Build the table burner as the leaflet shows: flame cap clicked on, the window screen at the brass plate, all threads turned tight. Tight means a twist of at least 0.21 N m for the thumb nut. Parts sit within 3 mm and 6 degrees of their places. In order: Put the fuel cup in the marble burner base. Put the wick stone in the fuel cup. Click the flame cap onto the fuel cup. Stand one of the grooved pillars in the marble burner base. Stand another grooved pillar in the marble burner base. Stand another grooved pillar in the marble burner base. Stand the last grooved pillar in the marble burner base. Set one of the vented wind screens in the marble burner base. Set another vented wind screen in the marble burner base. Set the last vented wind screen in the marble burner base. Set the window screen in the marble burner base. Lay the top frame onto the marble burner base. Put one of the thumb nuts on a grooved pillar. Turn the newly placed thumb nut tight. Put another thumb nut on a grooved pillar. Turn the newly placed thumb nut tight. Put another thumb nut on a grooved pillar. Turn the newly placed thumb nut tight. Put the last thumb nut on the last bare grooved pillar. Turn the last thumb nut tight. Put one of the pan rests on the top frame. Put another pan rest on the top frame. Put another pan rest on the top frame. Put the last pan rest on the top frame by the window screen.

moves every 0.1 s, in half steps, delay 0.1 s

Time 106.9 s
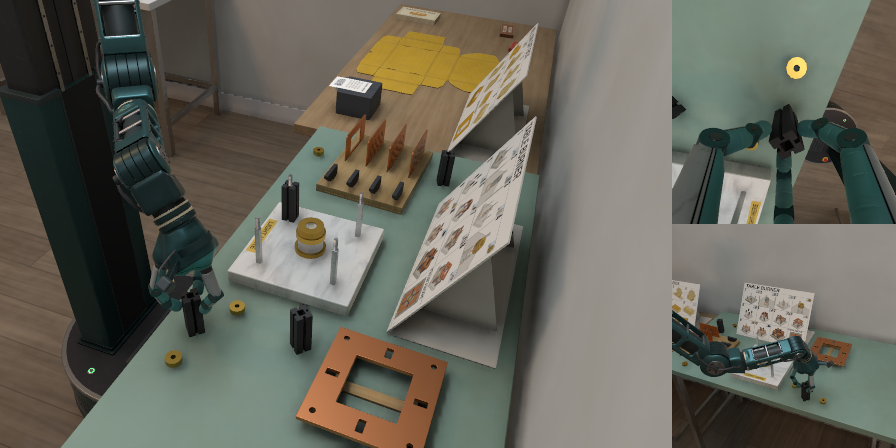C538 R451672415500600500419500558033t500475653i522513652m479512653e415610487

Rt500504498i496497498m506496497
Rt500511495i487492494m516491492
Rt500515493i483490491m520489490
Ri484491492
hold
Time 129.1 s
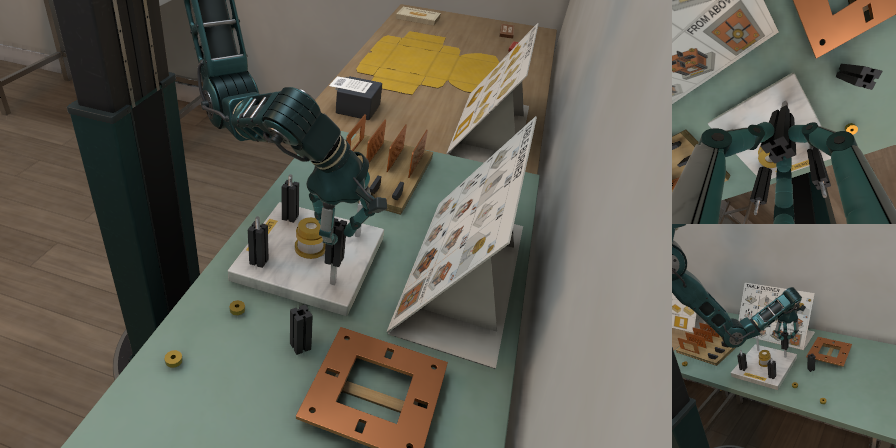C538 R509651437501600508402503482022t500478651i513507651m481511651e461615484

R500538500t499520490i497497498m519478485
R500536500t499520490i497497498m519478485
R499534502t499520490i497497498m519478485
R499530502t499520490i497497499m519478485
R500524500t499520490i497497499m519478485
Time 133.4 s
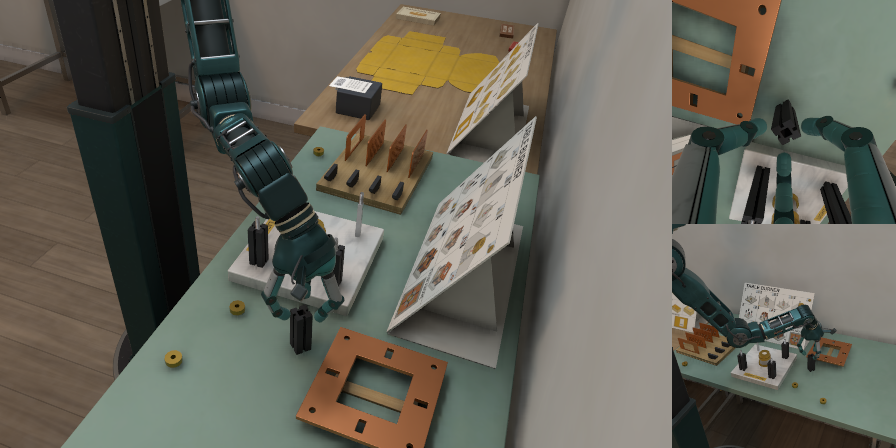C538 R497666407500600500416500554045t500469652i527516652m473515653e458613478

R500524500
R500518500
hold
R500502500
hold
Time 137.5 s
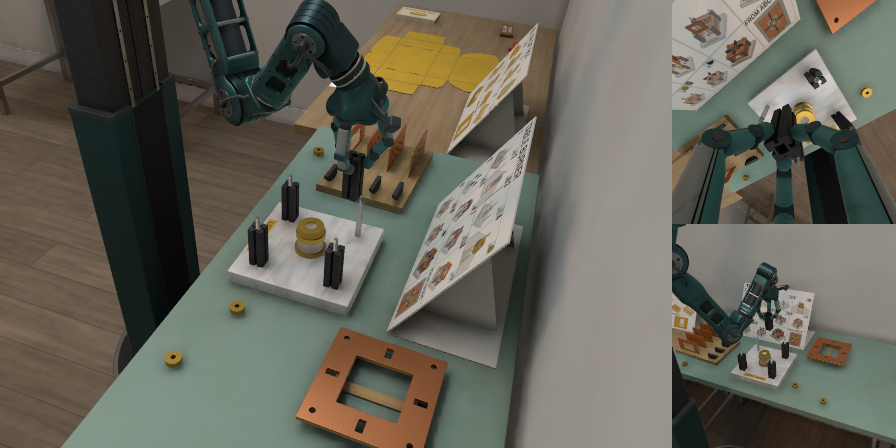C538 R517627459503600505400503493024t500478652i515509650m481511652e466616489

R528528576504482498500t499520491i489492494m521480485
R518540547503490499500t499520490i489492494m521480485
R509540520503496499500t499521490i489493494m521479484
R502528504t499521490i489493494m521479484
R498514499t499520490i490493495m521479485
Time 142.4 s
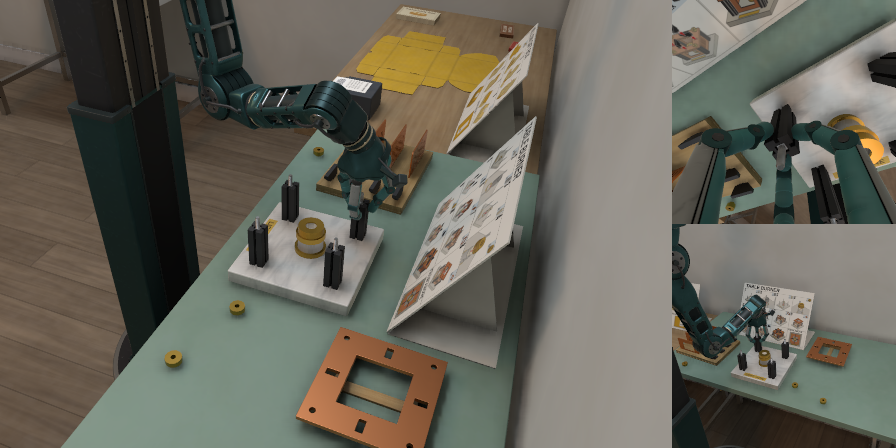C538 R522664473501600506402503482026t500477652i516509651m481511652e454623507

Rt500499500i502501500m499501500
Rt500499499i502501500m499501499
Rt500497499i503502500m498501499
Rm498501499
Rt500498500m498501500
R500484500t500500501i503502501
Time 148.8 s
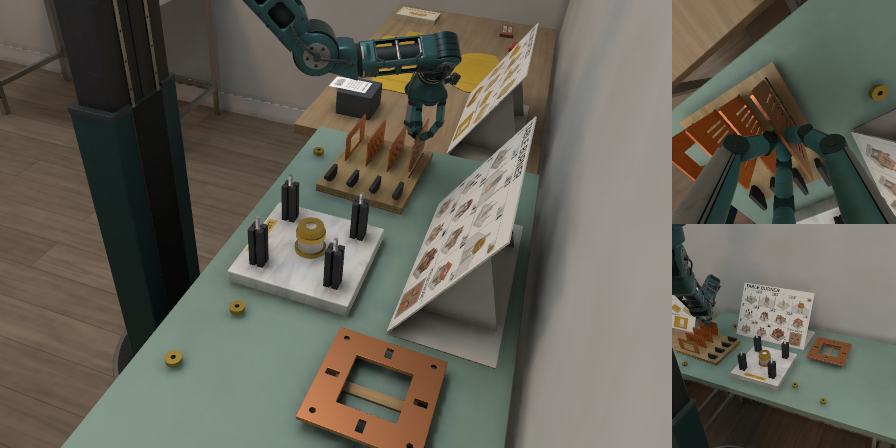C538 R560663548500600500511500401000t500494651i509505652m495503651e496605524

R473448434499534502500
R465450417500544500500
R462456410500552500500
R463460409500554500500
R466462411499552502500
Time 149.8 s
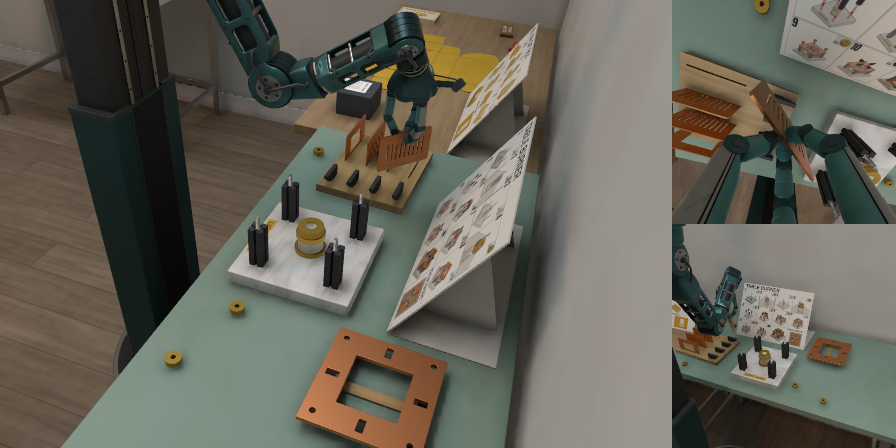C538 R545645511500600500445500417000t500494651i509505652m495503651e478616510

R499506497497500501500
hold
hold
B499500500
B490500500
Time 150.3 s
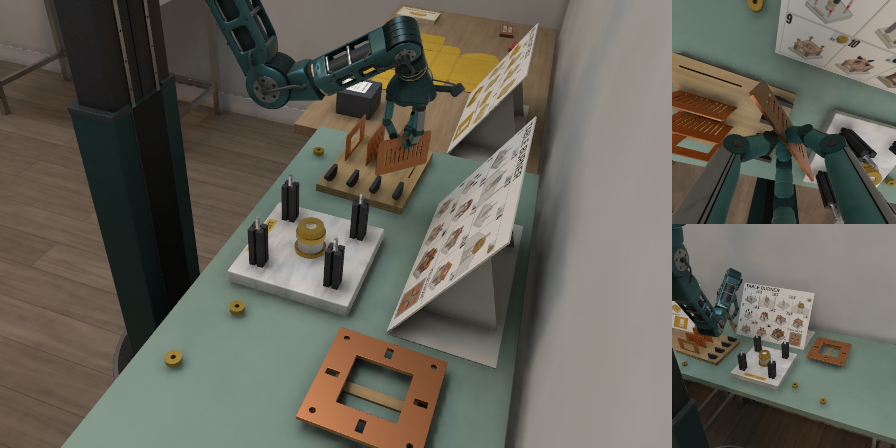C538 R545647511500600499444499417000t500494651i509505652m495503651e477617510

B476500500
B461500500
B453500501
B452500501
B460500501
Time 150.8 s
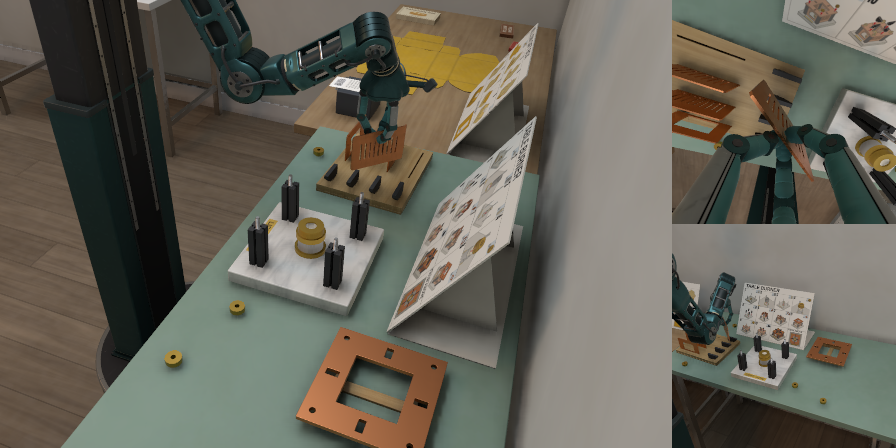C538 R529647516500600499444499417000t500494651i509505652m495503651e463617515

B475500500
hold
hold
hold
hold
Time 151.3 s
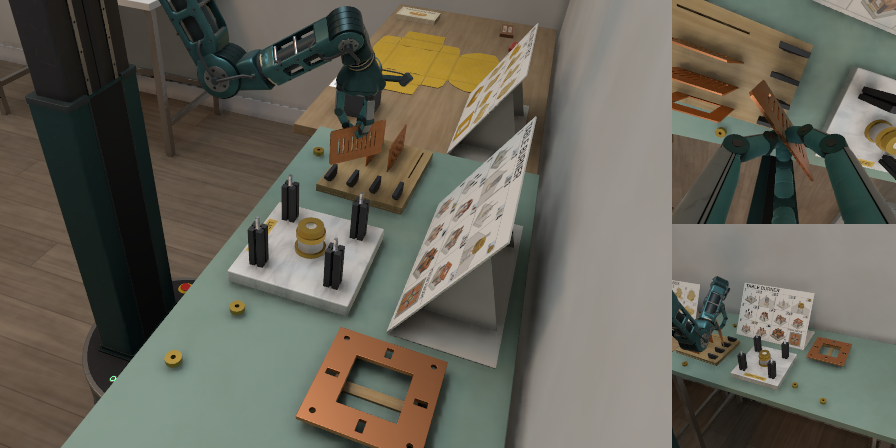C538 R521647519500600499444499417000t500494651i509505652m495503651e452617519

hold
hold
hold
hold
hold
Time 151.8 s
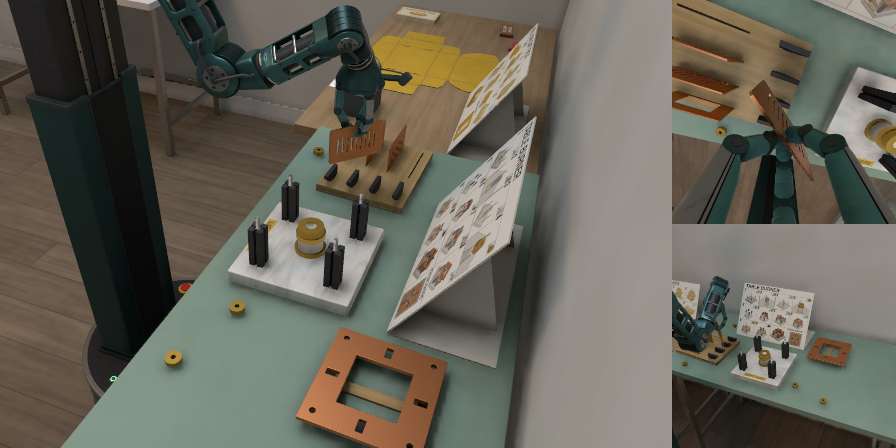C538 R520646520500600499444499417000t500494651i509505652m495503651e453617519

hold
R489476484500510500500
R479456461500524500500
R468456426499544502500
R460466398499562502500
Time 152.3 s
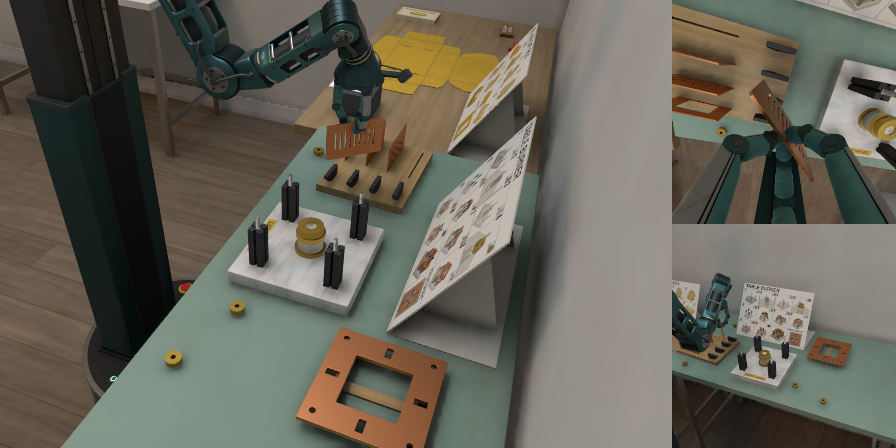C538 R518641514500600500435500424000t500494651i509505652m495503651e453617517

R455472387499572502500
R453476386499574502500
R456492397496562502500
R463510416496546502500
R478526451498526503500
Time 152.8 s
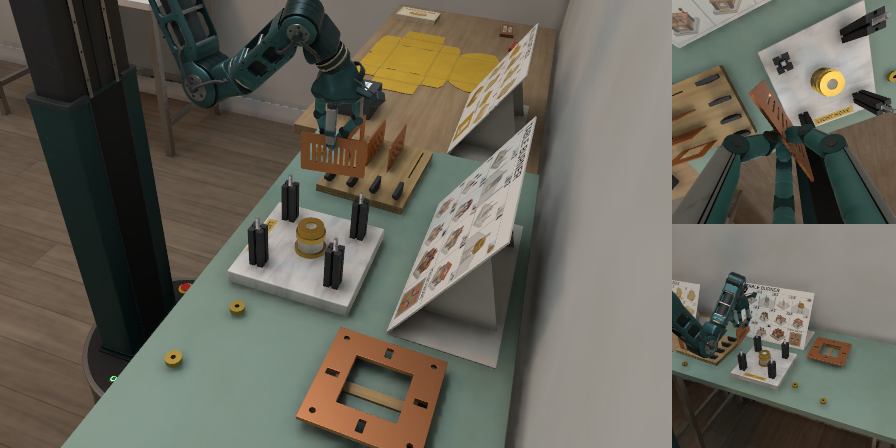C538 R507636485498600499403498475000t500494651i509505652m495503651e447618509

R493532481499510502500
R501522498
hold
hold
hold
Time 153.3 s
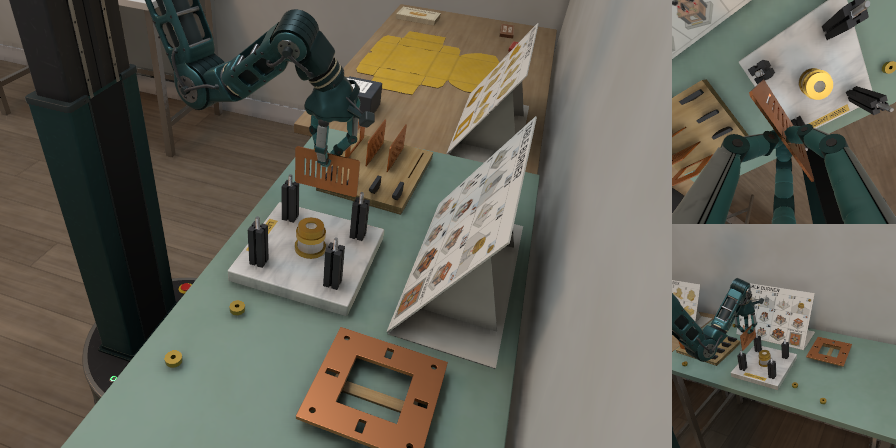C538 R505641481497600499402497483000t500494651i509505652m495503651e443619509

R500500500
R500506500
R500510500
R500510500
R500510500
R499510502
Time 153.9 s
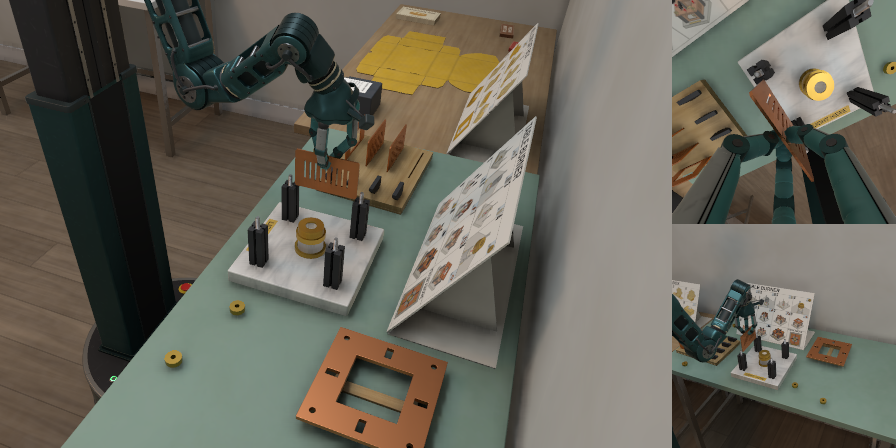C538 R505643481497600499402497483000t500494651i509505652m495503651e443619510

R499510502
R500508500
hold
hold
hold
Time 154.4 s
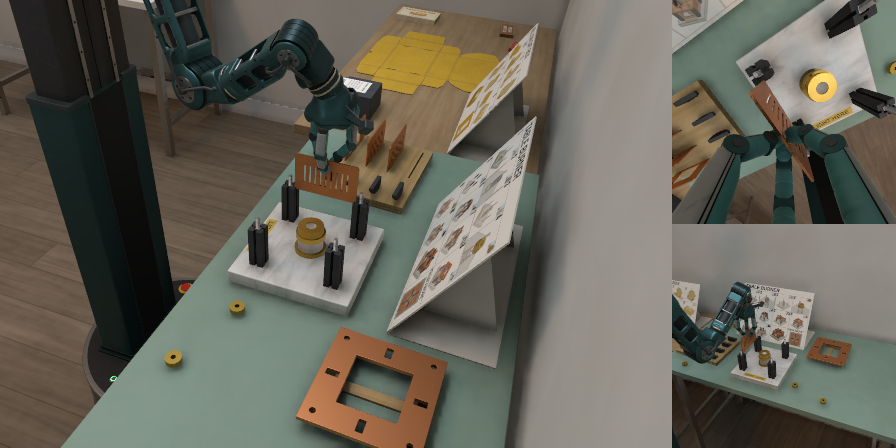C538 R505645481497600499402497483000t500494651i509505652m495503651e442620510

R499508502
R499518502
R500526500
R500530500
R500534500
R500538500
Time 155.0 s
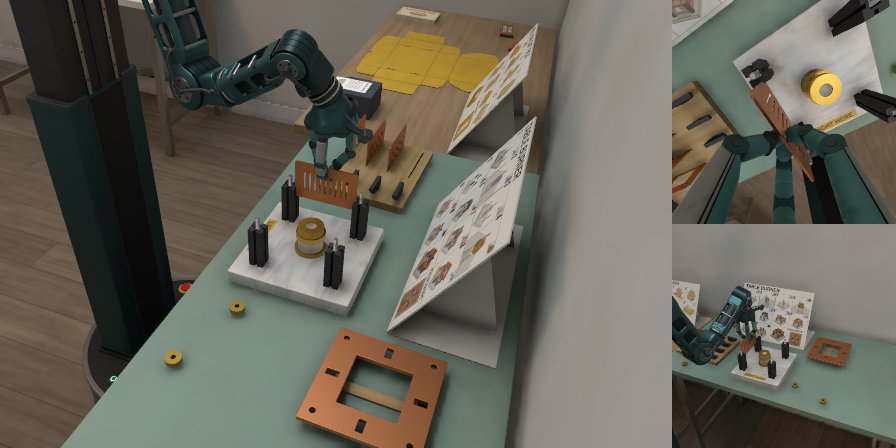C538 R505650481497600499402497483000t500494651i509505652m495503651e440621512

R500538500
R500538500
R500536500
R497532501
R498526499498500499500
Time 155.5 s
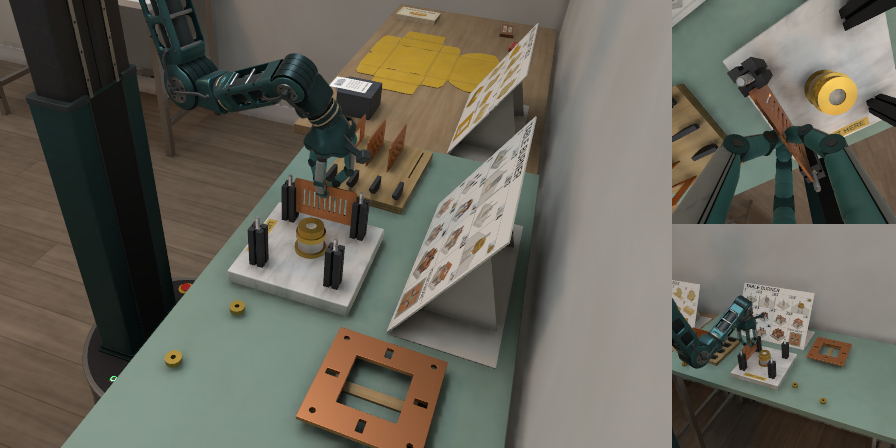C538 R505660481497600499402497483000t500494651i509505652m495503651e437622514

R500520500
R500512500
hold
hold
Rt500524482i465480469m531482471
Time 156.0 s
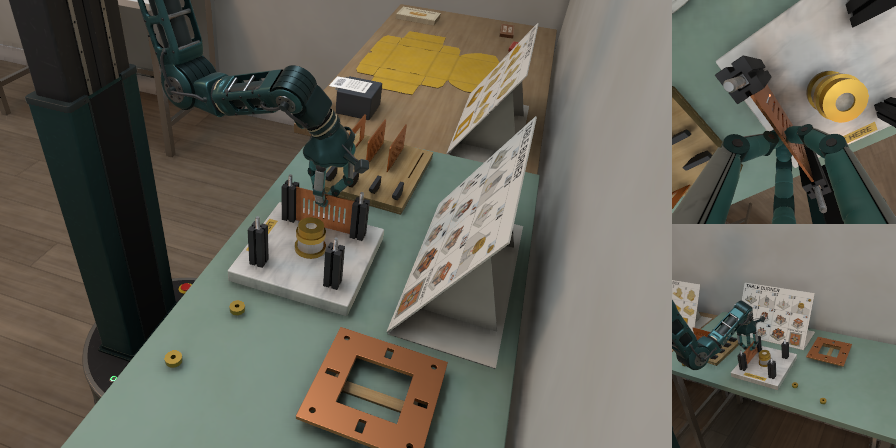C538 R505665481498600499402497483000t500494651i509505652m495503651e435622514

Rt500511491i480488484m517490486
Rt500494499i499499497m497501498
Rt500488501i506504500m490506501
Rt500490502i507504500m489506502
Rt500492502i507504501m489506503
Rt500497501i503502501m495503502
Rt500499501m499500501
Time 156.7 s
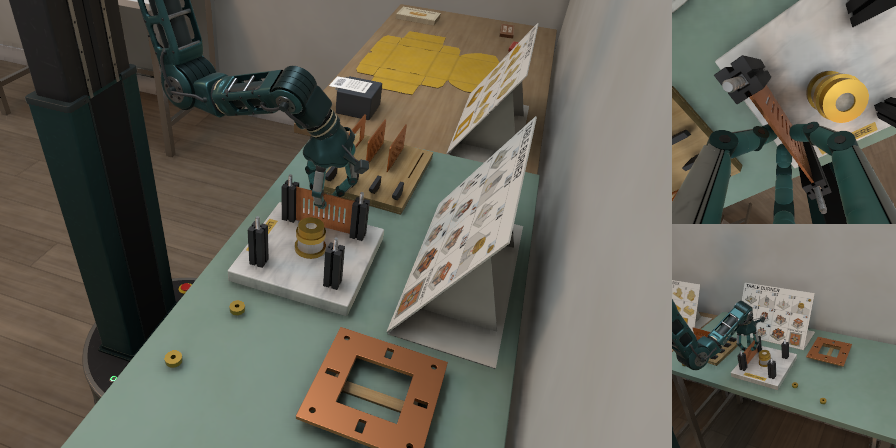C538 R505665481498600499402497483018t500483652i515509652m485509652e435622514

R500488500t500497500i502501500m499501500
R500470500
R509456512t500498500
R521452534500496500500
R537460558500490500500
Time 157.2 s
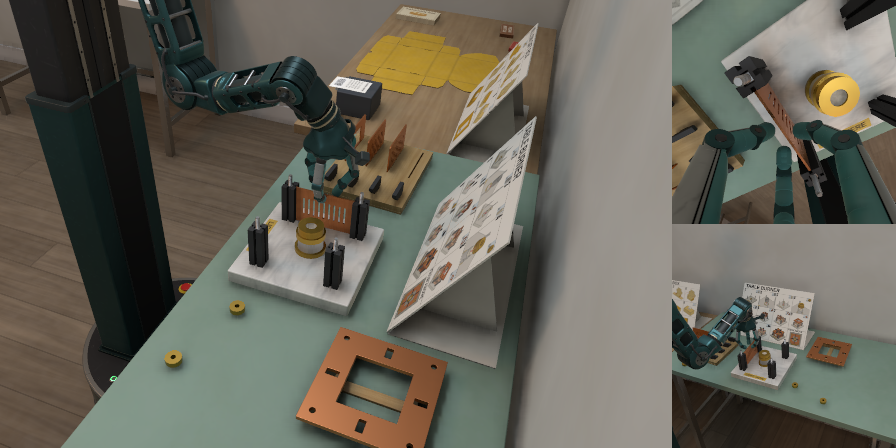C538 R505659482498600499402498483024t500479652i518510652m482510652e437622514

R550480578500488500500
R558494592503486499500
R560498596503482499500
R560498594501480498500
R560498594501480498500
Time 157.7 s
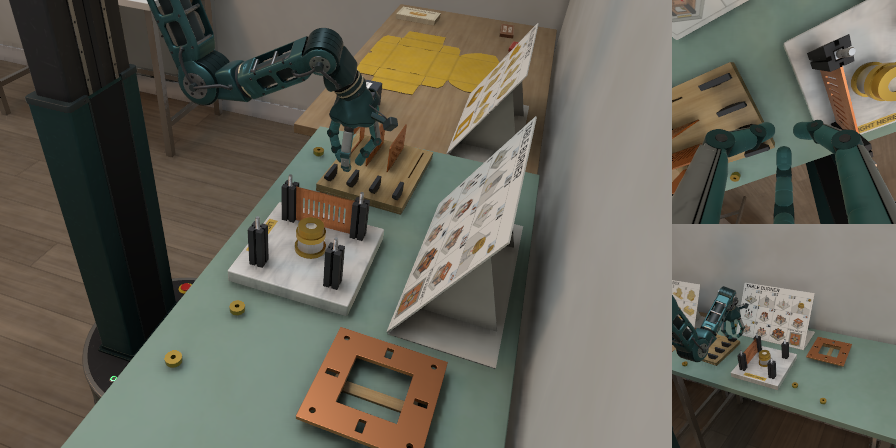C538 R518654503498600499404498471025t500479653i518511652m482510653e444620518

R559498595501478498500
R559498595503478499500
R559498595503480499500
R560498594502480497500
R560498594502482497500
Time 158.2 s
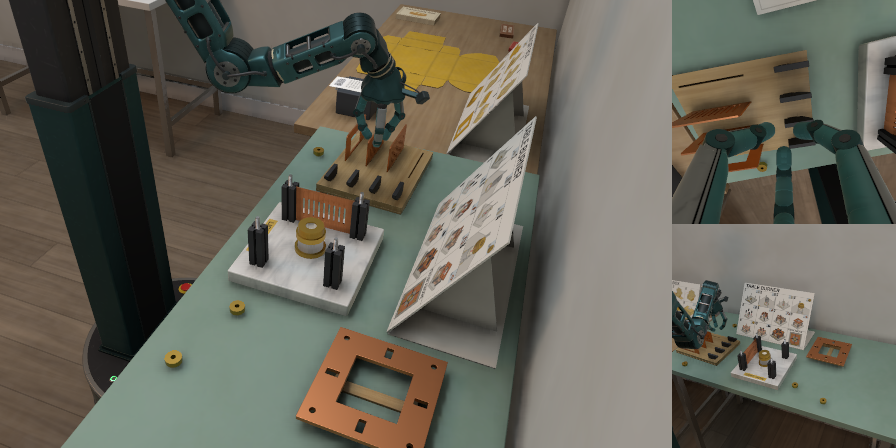C538 R534654528498600499412498453025t500479653i518511652m482510653e457615524

R560498594501484498500
R553508585501486498500
R543524567501490498500
R527534543501494498500
R511534516
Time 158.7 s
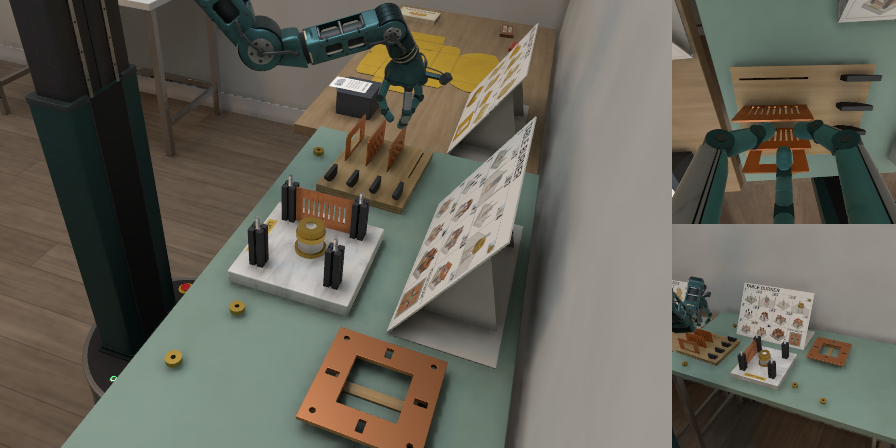C538 R548656552499600499419499441025t500479653i518511652m482510653e470607533

R502526501
hold
R499502497501500498500
hold
hold
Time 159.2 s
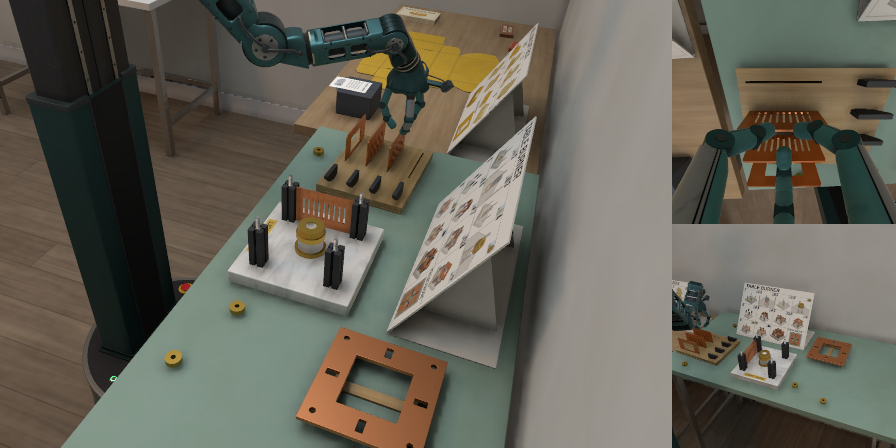C538 R550661554500600499420500440025t500479653i518511652m482510653e470606534

R500508500
R500514500
R500520500
R500524500
R502526501
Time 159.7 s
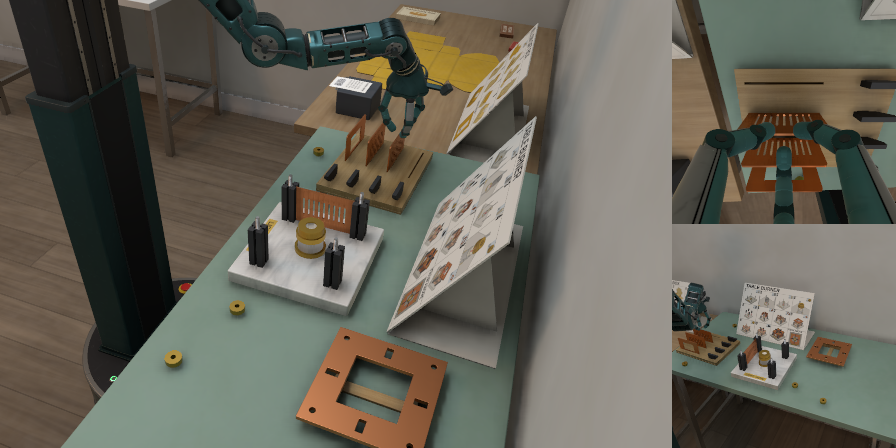C538 R550664554500600500420500440025t500479653i518511652m482510653e470606534

R500526500
R500522500
R500518500
hold
R500502500
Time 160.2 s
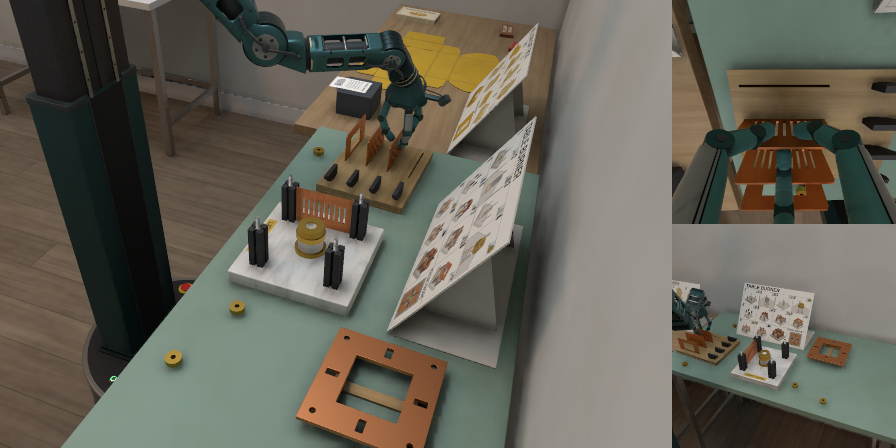C538 R550670554500600499420500440025t500479653i518511652m482510653e471606534

hold
Rt500505500i496498500m504497500
hold
Rt500505500i496498500
Rt500505500i496498500m505497500
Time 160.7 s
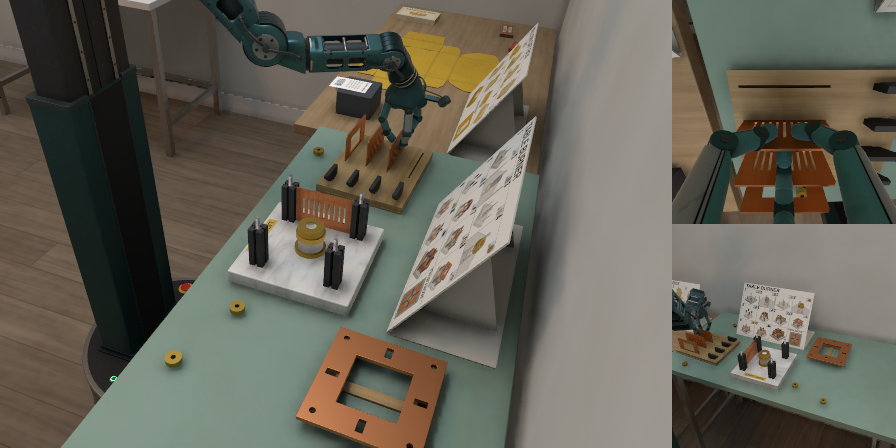C538 R550670554500600500420500440018t500483653i516509652m485509653e471606534

Rt500505500i496498500m505497500
Rt500505500i496498500
Rt500505500i496498500m505497500
Ri496498500m501499500
Rt500500499i496497500
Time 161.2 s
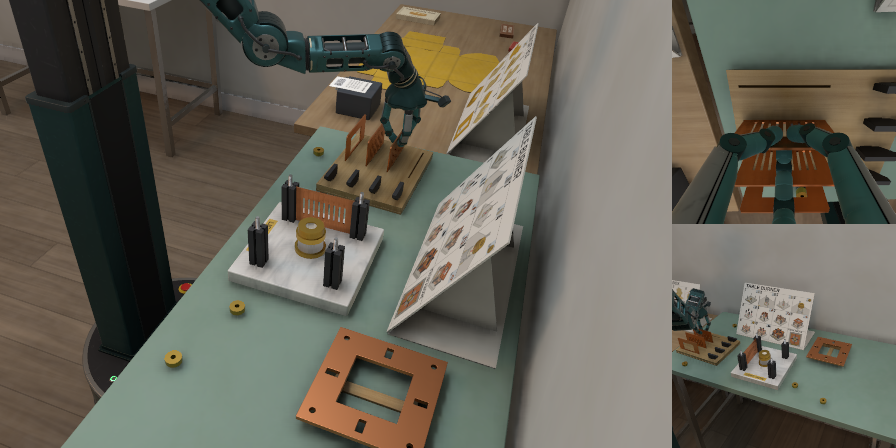C538 R550670554500600500420500440006t500490653i511506653m490506653e471606534

Rt500499499i495497500
Ri495497500
Rt500506498i493496496m509495495
Rt500518490i479488483m524486483
Rt500528482i468482469m536479469
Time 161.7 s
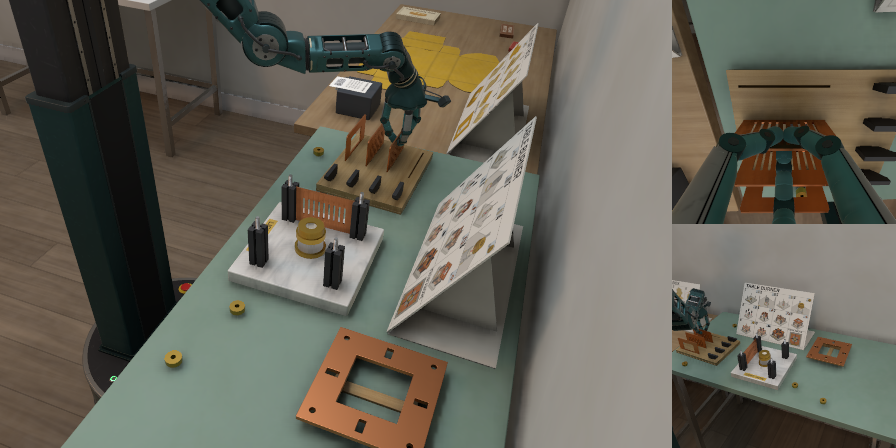C538 R550670554500600500420500440002t500491652i506504653m490506653e471606534

Rt500529479i466480465m538478464
Rt500527480
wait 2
R501498498
R501494498
R500488500
R500484500
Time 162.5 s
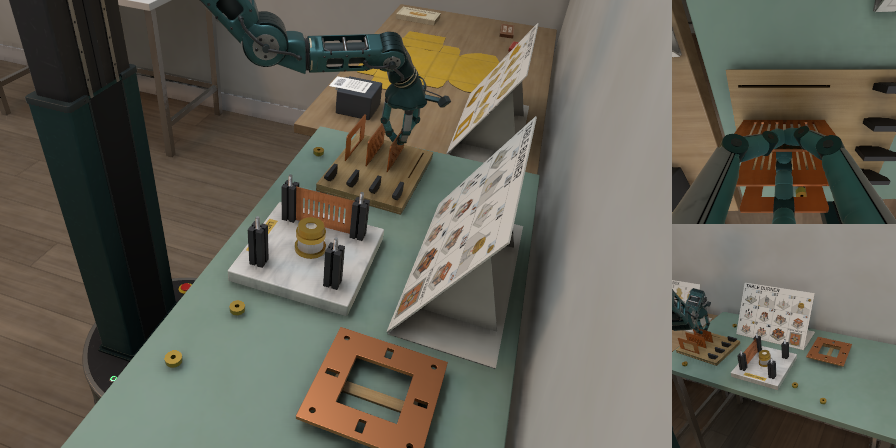C538 R550670554500600500420500440000t500494650i505503651m491505652e471606534

R500482500
R500480500
R500476500
R500472500
R500470500
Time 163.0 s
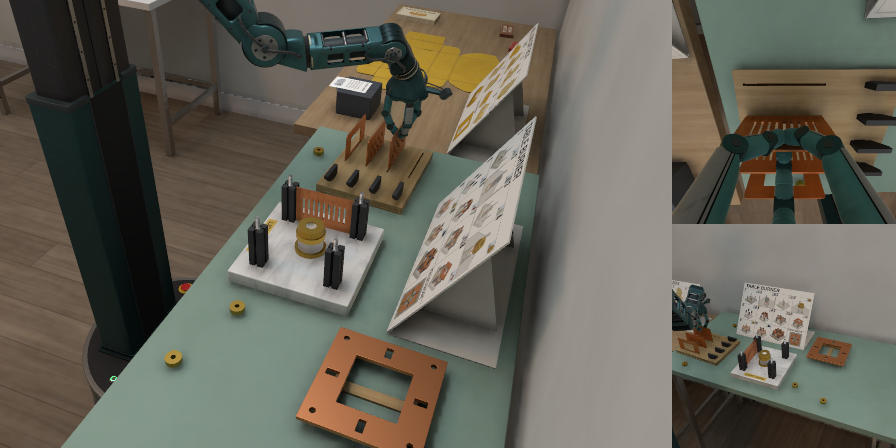C538 R550665554500600500420500440000t500494650i505503651m491505652e470606534

R500472500
R500480500
R500490500
hold
hold
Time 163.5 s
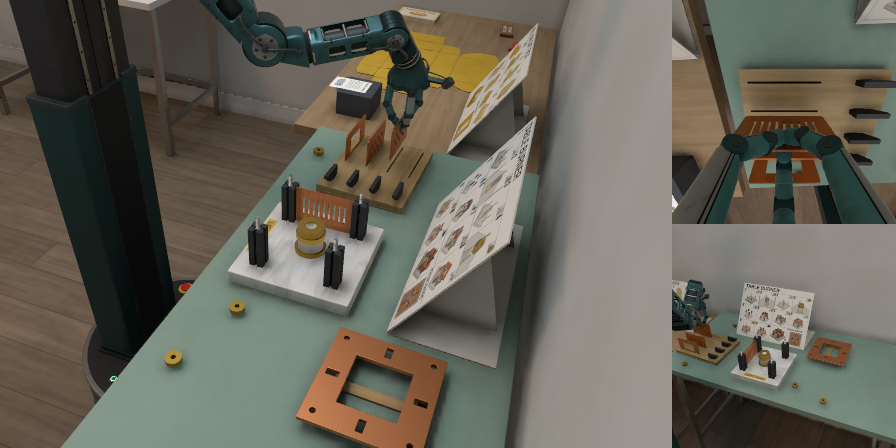C538 R550659554500600500420500440000t500494650i505503651m491505652e471606534

R499472494
R495444485
R487426461
R476426436500498500500
R469438413
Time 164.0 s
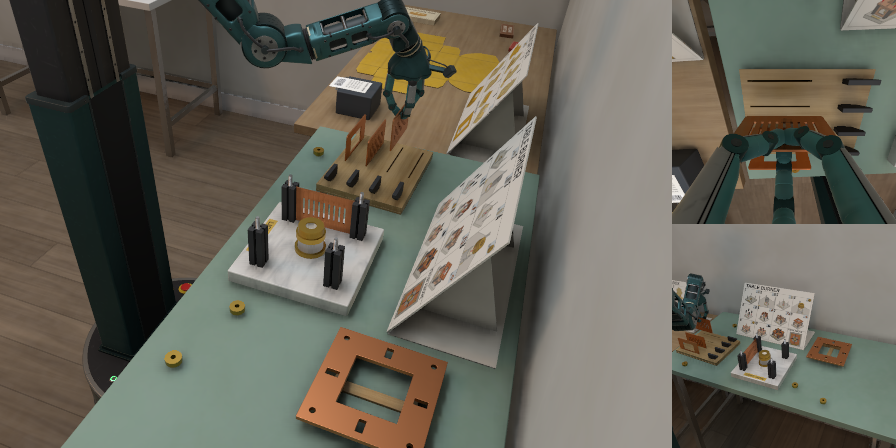C538 R549649550501600500420500440000t500494650i505503651m491505652e470606533

R464454398501498503500
R464470391
R463480390501498503500
R461484389
R461484389499496502500
